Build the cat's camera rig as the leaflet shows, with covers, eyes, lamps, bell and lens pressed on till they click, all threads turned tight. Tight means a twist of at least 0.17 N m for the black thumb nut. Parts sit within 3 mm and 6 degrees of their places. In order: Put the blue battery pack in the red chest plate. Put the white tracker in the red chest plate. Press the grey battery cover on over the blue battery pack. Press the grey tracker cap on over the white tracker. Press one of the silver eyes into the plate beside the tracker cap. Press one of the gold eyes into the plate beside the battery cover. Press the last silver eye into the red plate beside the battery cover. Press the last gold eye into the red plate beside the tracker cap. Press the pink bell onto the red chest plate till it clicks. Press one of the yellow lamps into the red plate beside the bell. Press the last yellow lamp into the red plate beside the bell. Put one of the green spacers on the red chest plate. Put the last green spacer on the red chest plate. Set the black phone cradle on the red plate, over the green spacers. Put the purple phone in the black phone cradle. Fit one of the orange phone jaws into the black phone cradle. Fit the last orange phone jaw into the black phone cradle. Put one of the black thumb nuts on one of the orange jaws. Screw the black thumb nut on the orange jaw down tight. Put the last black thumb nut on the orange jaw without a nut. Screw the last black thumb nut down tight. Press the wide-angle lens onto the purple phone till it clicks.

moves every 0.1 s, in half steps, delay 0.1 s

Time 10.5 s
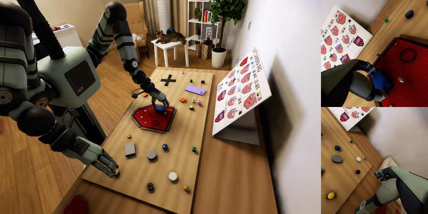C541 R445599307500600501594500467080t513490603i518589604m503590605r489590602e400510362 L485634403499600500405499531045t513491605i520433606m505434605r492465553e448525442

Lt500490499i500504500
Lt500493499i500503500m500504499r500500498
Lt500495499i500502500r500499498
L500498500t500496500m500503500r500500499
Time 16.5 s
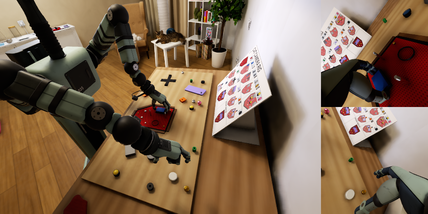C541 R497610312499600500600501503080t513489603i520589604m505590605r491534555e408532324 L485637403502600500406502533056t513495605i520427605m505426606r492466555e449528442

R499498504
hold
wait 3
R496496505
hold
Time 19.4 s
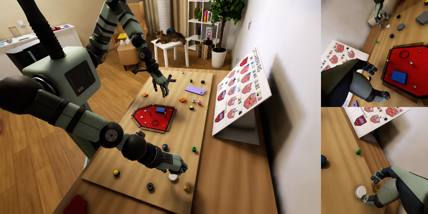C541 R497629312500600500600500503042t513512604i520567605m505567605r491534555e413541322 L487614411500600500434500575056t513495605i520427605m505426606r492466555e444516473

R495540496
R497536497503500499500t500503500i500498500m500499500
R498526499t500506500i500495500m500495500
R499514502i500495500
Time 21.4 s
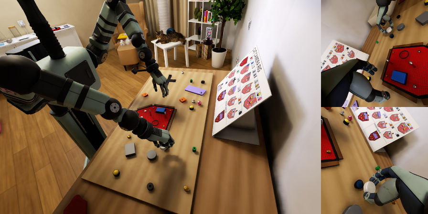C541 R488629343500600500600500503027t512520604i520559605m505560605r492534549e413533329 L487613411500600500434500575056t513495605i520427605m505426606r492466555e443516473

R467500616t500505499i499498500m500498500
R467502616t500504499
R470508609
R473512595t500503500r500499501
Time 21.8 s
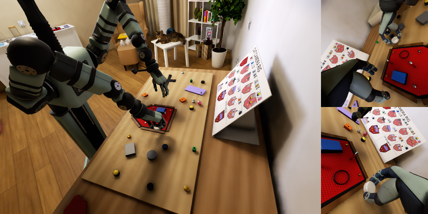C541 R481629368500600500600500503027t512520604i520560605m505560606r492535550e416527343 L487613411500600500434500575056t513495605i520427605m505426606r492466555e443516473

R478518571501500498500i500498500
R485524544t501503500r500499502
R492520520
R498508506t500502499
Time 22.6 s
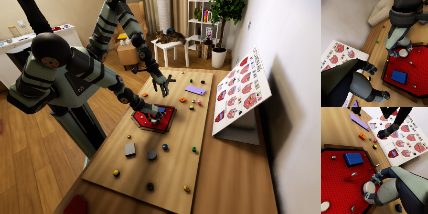C541 R478634382501600500600499503028t512519604i520559606m505560606r492534553e421529355 L487613411500600500434500575056t513495605i520427605m505426606r492466555e443516473

hold
R497500497
R498500495
hold
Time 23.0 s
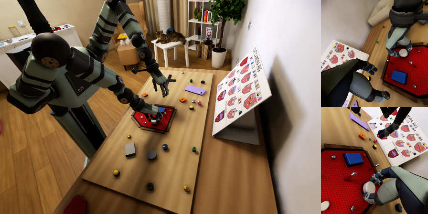C541 R478634382501600500600499503028t512519605i520559606m505560606r492534554e421529355 L487613411500600500434500575056t513495605i520427605m505426606r492466555e443516473

R498498499
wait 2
R501500498504500506500
R505502498508500512500
R503502497509500510500
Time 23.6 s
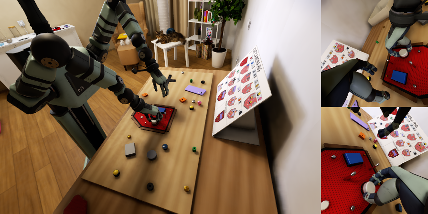C541 R478634382499600501600501503028t512519605i520559606m505560606r492534554e421529354 L487613411500600500434500575056t513495605i520427605m505426606r492466555e443516473

R501502498508500507500
R498502499
hold
R500502500
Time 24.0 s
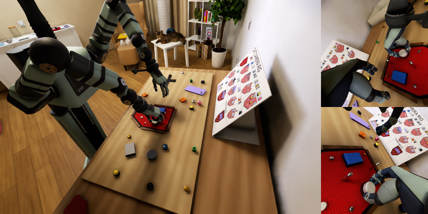C541 R479635381493600506600507503028t512519605i520559606m505560606r492534554e421531351 L487613411500600500434500575056t513495605i520427605m505426606r492466555e443516473

R501504498
R498504499496500494500
R496504500491500490500
R495502502491500490500
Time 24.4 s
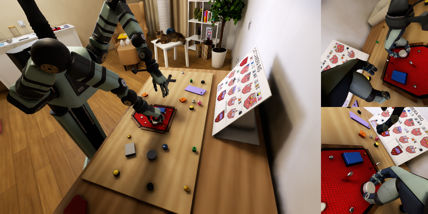C541 R479636381495600505600505503028t512519605i520559606m505560606r492534554e422531351 L487613411500600500434500575056t513495605i520427605m505426606r492466555e443516473

R495502502493500491500t500502500
R495502502496500494500t500501500i500499500m500499500
Rt500499500i500501500m500501500
R498500499
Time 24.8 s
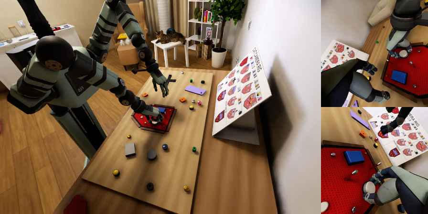C541 R478637381501600500600499503028t512519605i520559606m505560606r492534554e423531355 L487613411500600500434500575056t513495605i520427605m505426606r492466555e443516473

Rt500499500i500502500m500502500
Rt500499500
Rt500497500i500503500m500503500
Rt500495500i500505500m500504500
Rt500496500r500500501
Rt500498500
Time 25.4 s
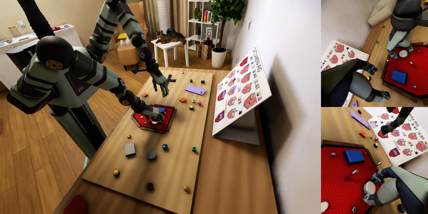C541 R478637381501600500600499503037t512514605i520564606m505565606r492534554e423531355 L487613411500600500434500575056t513495605i520427605m505426606r492466555e444516473

Ri500500499m500500499r500500501
Rr500500501
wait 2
R497478497
R497458486 L495500496t500502500i500498500m500498500
R491450451500496500500 L485502479500504500500t500505500i500494500m500495500
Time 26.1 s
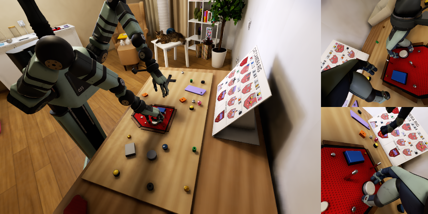C541 R478636381501600500600499503039t512513605i520565605m505565605r492534555e422530355 L487614411500600500434500575056t513495605i520427605m505426606r492466555e443516473

R486454415500492500500 L473508455500510500500t500505500m500494500
R482458392500492500500 L458514426500516500500
R484462384500492500500e436490406 L446518401500520500500
R483464386502490501500 L441520393500522500500
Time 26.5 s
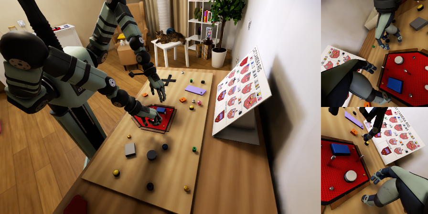C541 R476626365501600499600499507039t512513605i520565605m505565605r492534555e411523341 L482616402500600500439500579067t513500605i520421605m505421606r492466555e445517466

R483464386502492501500 L438520391500524500500
R482464388499492502500 L436520391498524499500
R483466390497490501500 L437522393498524499500
R486472400500492500500 L439524394498524499500
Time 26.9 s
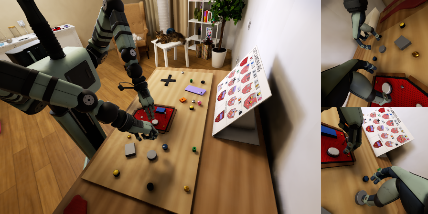C541 R473618339500600500599500514039t512513605i520565605m505565605r492534555e396523323 L469620377500600500454500589067t513500605i520421605m505420606r492466555e445521446

R489478414500494500500 L439524394498524499500
R490486438 L444522403500522500500e495546431
R492490460500496500500 L451518416500520500500e509552450
R497494481 L465516441498514499500e517548468
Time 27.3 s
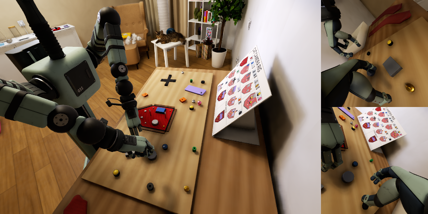C541 R470614320500600500598500519039t512513605i520565605m505565605r492534555e388525316 L457626354500600500471500596068t513500605i520421605m505420606r492466555e443529429

L478512463498508499500e514538480
L488506482
hold
hold
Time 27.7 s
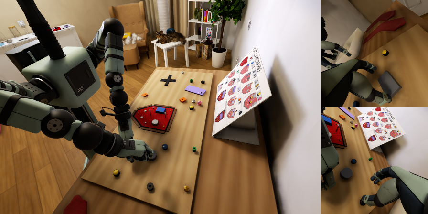C541 R470613317500600501598500520039t512513605i520565605m505565605r492534555e387525315 L452629344500600500478500598068t513500605i520421605m505420606r492466555e445537424

hold
hold
hold
R500498506 L501498503
hold
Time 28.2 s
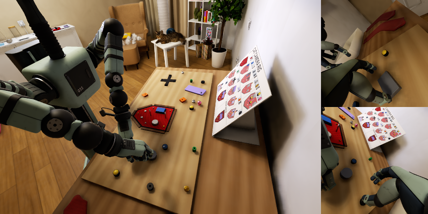C541 R470613317500600501598500520039t512513605i520565605m505565605r492534555e387525315 L451629344500600500478500597068t513500605i520421605m505420606r492466555e445537424

L500498504
hold
hold
L497514503497500501500e516520502
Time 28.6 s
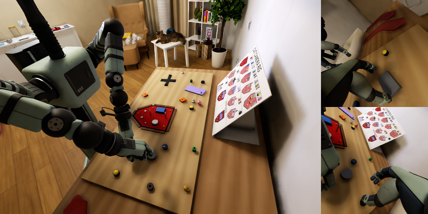C541 R470613318500600501598500520039t512513605i520565605m505565605r492534555e387525315 L452629344500600500478500597068t513500605i520421605m505420606r492466555e445537424

L496530505e527536502
L498534506e520534497
L497530503t500498500i500501500m500501500
L497522501500502500500t500495500i500505500m500505500
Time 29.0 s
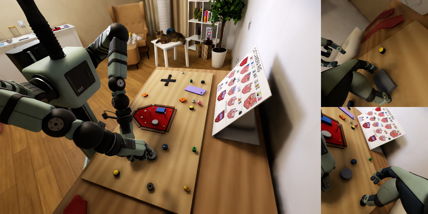C541 R470613318500600501598500520039t512513605i520565605m505565605r492534555e387525315 L451635344499600499478501597067t513500605i520421605m505420606r492466555e449542424

L497514501i500508500m500508500
Lt500495500i500504500m500506500
Lt500495500i500504500m500505500
Li500504500m500504500
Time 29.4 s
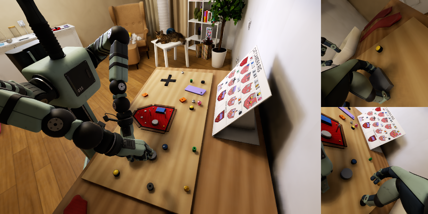C541 R470613318500600501598500520039t512513605i520565605m505565605r492534555e387525315 L451638344499600499479501598055t513495605i520427605m505428606r492466555e449544423

Lt500492500m500504499
L499496504t501475497i499512499m500512497r500500498
L502486507500498500500t503459490i498519498m500519495
L506474513500494500500t503457488i498521497m499520495r500500498
L517464533500484500500t503459488i499522496m499521494r500500498
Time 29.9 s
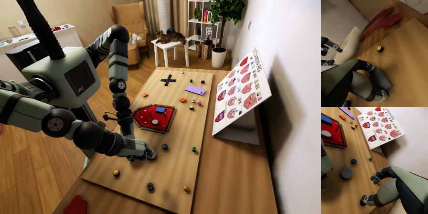C541 R470613318500600501598500520039t512513605i520565605m505565605r492534555e387525315 L452636345499600499477501597051t513492605i520429605m506429605r492466553e449543424

L531462553500474500500t503463490i499520497m499520495r500500498
L542460574500464500500t502470494i499516498m500516497r500500498
L551462589500456500500t501477496i499512499m500512498r500500498
L556464597502452501500t501483498i499509499m500509499r500500498
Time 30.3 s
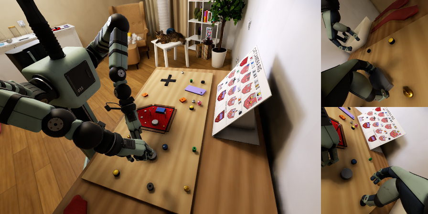C541 R470613318500600501598500520039t512513605i520565605m505565605r492534555e387525315 L459627357499600498456501590051t513493605i520429605m505429605r492466551e450535432

L559470601502450501500t500488499i500507500m500507499r500500498
L558476603502450501500t500491500i500505500m500506500r500499498e505474558
L558482603502450501500r500499498e504480555
L560492603503448499500t501484499i499507500m500508499e503486546
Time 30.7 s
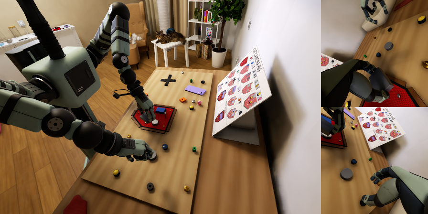C541 R470613318500600501598500520039t512513605i520565605m505565605r492534555e387525315 L472622379499600499426500567053t513494605i520429605m505429606r492465549e450527446

L556504602503450499500t502473496i499512499m500512497
L547524587500458500500t503463491i499518497m500518495
L538540567500468500500r500499500
L521544539502480501500t502465492i499517498m499517496
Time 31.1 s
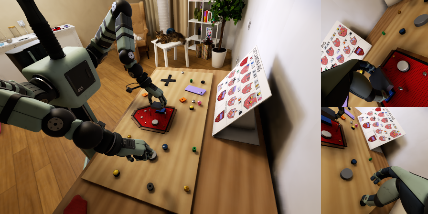C541 R470613318500600501598500520039t512513605i520565605m505565605r492534555e387525315 L483625400499600499407500538051t513493605i520430605m506430605r492465548e452525455

R499500502 L509536516t502469493i498515498m499515496r500499499
L500520504501498498500t502474496i499512499m499513498
L497506503t501481497i499509499m500510498
Lt501486499i500507500m500507499
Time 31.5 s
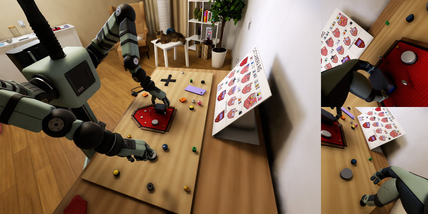C541 R470613318500600501598500520039t512513605i520565605m505565605r492534555e387526315 L486631403499600499405500532051t513493605i520429605m505429606r492464547e455530454

Lt500489499i500505500m500506499
R500500504t500499499i500502500m500502500 Lt500491500i500504500m500505499
R503508514t500495499i500505500m500505500 L496502500501502496500t501488500i499506500m500506499r500500501
R508518529t500494500i500506501m500506501 L494504500501502492500t501480498i499509499m500509498
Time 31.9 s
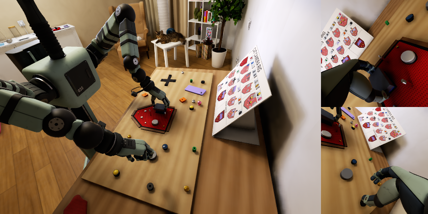C541 R471614318500600501598500520040t512513604i520566605m505566605r492534555e387526315 L485631403500600500405500532053t513495604i520429605m505429605r492464547e455530454

R514534546500502500500m500504500 L494504500501500492500t502470495i499514499m499514497
R520544557i500502500 L497504501t502466493i499516498m499516496
R520546557500502500500 L497508501501500498500t502467493
R516542552 L497510503t502469494i499515498m500515497r500500499
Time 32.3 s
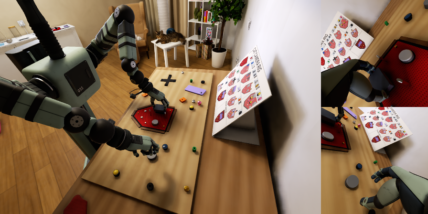C541 R474622328500600501598500519051t512507605i520571606m505571605r492534555e394527317 L485633403504600501405504532051t513493605i520429605m505430605r492463548e455530450

R511532539 L497508503t502472495i499514498m500514497
R506522524 L499504502t501475496i499512499m500512498
R502512512 L501502503t501480497i500510499m500510498
R500502504500502500500 L503504503t500483499i500508500m500508499
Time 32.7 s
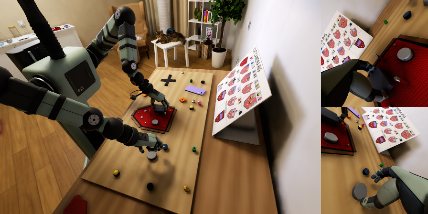C541 R477629335500600501598500518051t512507605i520571605m505571605r492534555e402531320 L485634403505600501406504532051t513493605i520429605m505429605r492464547e455531449

L501504503499500504500t500485499i500507500m500507499
L501504503495500507500t500483499m500508499
L500508504495500507500t501477497i499510499m499511498
L499512504495500507500t502472495i499513498m499513497
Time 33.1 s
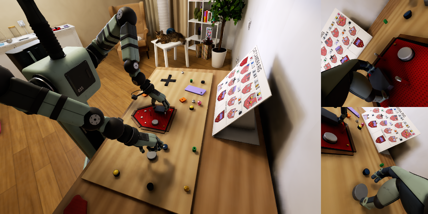C541 R477629335500600501598500518051t512507605i520571605m505571605r492534555e403531321 L485635403502600499405502532052t513494605i520429605m506429605r492464547e456532451

L497516503t502469494i499514498m499514497
L497520503i499513499
L497522503t502471495i499512499m500512498
L497522503t502473496
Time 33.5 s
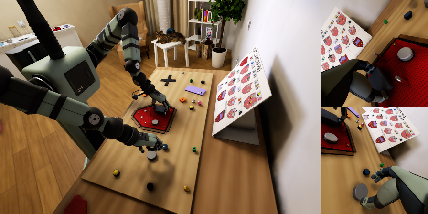C541 R476629335500600501598500518051t512507605i520571605m505571605r492534555e403531320 L485636403501600496405502532051t512494605i520430605m505431604r492464547e458533453

L497522503t502474496i499511499m500511499
L496520505t501481498i500508500m500508500
L496506505t500493500i500502500m500503500
L496490505t500501500i500501500m500501500
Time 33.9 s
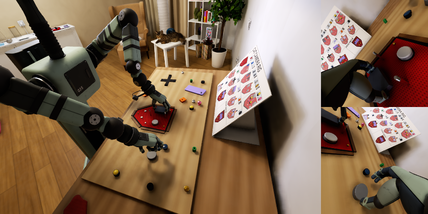C541 R477629335500600501598500518051t512507605i520571605m505571605r492534555e403531321 L486637403500600497405501532052t513494604i520430605m505430605r492464547e458534452

L497490503i499500500m500500499
Lt500501500
Li500499500m500499500
Lt500503500i500497500m500498500
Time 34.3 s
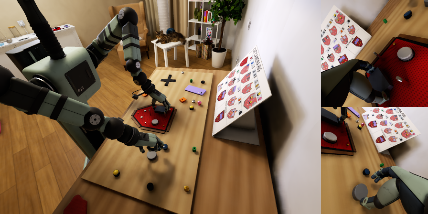C541 R477629335500600501598500518051t512507605i520571605m505571605r492534555e403531321 L485636403499600497405500532056t513497604i519428605m505428604r492464547e457533453

Lt500505500i501493500m500494500r500501502
Lt500503500m500494500r500502505
Lt500501500m500496501r500502506
R497502501 L497496501i500499500r500502505
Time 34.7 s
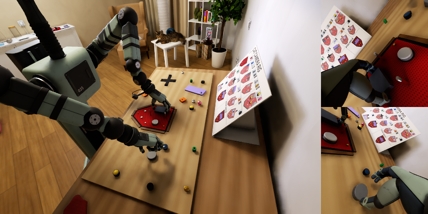C541 R477629335500600501598500518051t512507605i520571605m505571605r492534555e403531320 L485636403499600497405500533066t513500604i520422605m505423604r492465550e457533453

R496516500 L499480502t500499500r500501504
R494530500 L507464505500504500500i500501500
R494534500502498501500 L526466510500518500500
R497532501t501501500i500498500m500498500 L547478517500530500500
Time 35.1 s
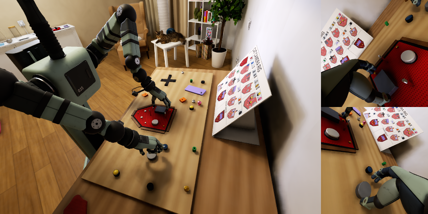C541 R476633335500600501598500518051t512507605i520571605m505571605r492534555e404533320 L486631404499600498407500536065t512500604i520422605m505422605r492467555e456530455

R499524504500500500500t501505500i500494500m500495500 L559488519500534500500r500500501
R499514504t500508500m500492500 L561492520501536498500
Rt500510500i500495500m500495500 L557494520501538498500
R497500501t500504500i500495500m500495500 L557494520500538500500
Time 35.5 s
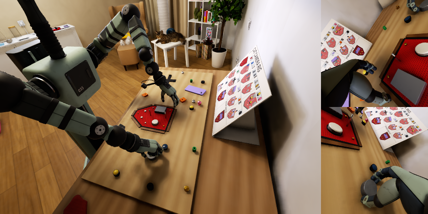C541 R476638335499600501598501518040t513512605i520566605m505565605r492534555e406536319 L499629408499600499419500559065t512500604i520422605m505422605r492467556e458532469

Rt500499500i500499500m500499500 L557494518500536500500
Rt501515497i499493499m500492498r500500499 L559496519501536498500
R498500499t503532490i498486497m499485495r500500497 L559498519499538497500
Rt504541482i498480494m499480492 L557498518498538499500
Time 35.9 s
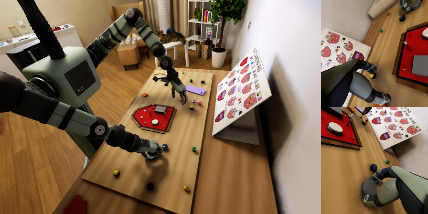C541 R476638335499600501598500518036t513515605i520563605m505564605r492534555e406536319 L513628412499600499439500579065t512500604i520422605m505422605r492467556e461537476

Rt503536486i498482495m500482493 L557498518500536500500
Rt502529491i498483496m500483495r500500498 L557498518501536498500
Rt501522494i498486497m500486496r500500498 L552500516501532498500
Rt501518495i499490498m500489497r500500498 L546500514500528500500
